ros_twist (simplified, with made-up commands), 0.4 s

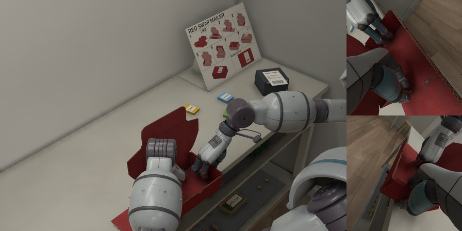R 636 -77 28, 17 -2 -99, 15 99 1, 5, tips 22 50 152, 30 74 155, 6 77 157. L 673 121 30, 27 34 -90, -4 94 34, 68, tips 19 -33 155, 29 -52 145, 3 -190 124. Base. Camera -90 835 1154, 56 -57 -60, -71 -70 0

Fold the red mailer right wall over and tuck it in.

right_twist: {linear: {x: 0.000, y: 0.002, z: -0.004}, angular: {x: -0.21, y: 0.03, z: -0.03}}
right_gripper: {position: 0.000}
right_thumb: {thumb_x: 0.000, thumb_y: 0.000, thumb_z: 0.000}
right_index: {index_x: 0.000, index_y: 0.000, index_z: 0.000}
right_middle: {middle_x: 0.000, middle_y: 0.000, middle_z: 0.000}
left_twist: {linear: {x: 0.000, y: 0.000, z: 0.000}, angular: {x: 0.00, y: 0.00, z: 0.00}}
left_gripper: {position: 0.053}
left_thumb: {thumb_x: 0.000, thumb_y: 0.000, thumb_z: 0.000}
left_index: {index_x: 0.000, index_y: 0.000, index_z: 0.000}
left_middle: {middle_x: 0.000, middle_y: 0.000, middle_z: 0.000}
cmd_vel: {linear: {x: 0.000, y: 0.000}, angular: {z: 0.000}}
